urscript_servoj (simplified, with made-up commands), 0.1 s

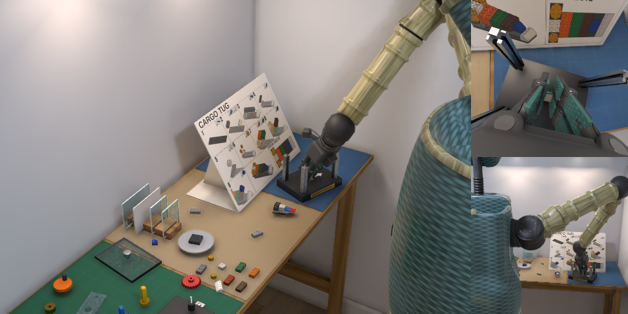R joints 136 53 0 122 36 35 -66, 632 -501 54, 47 -18 -87, -36 -93 0, 11. Torso joints 703. Base. Camera -68 1049 1116, 45 -73 -52, -85 -53 0
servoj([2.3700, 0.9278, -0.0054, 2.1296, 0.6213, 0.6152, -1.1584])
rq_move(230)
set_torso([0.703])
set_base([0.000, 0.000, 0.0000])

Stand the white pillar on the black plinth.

servoj([2.3715, 0.9273, -0.0058, 2.1311, 0.6219, 0.6156, -1.1579])
rq_move(182)
set_base([0.000, 0.000, -0.0003])
